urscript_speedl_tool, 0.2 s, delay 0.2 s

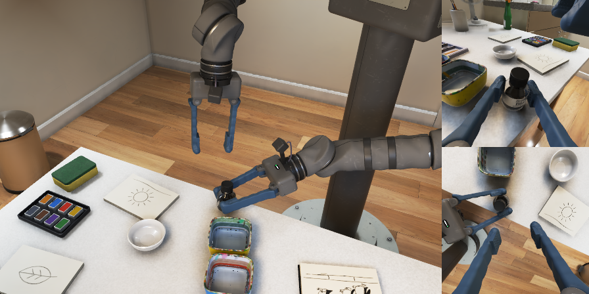R -22 519 697, -6 99 -13, -98 -8 -16, 55. L 4 637 646, -92 26 -30, -28 10 95, 36. Camera 671, 0 60 80, 100 1 0

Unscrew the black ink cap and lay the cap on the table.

speedl(in_tool([0.033, -0.026, 0.015, 0.00, 0.00, 0.00]), a=5) # right
rq_move(143) # right
speedl(in_tool([0.000, 0.000, 0.000, 0.00, 0.00, 0.00]), a=5) # left
rq_move(200) # left
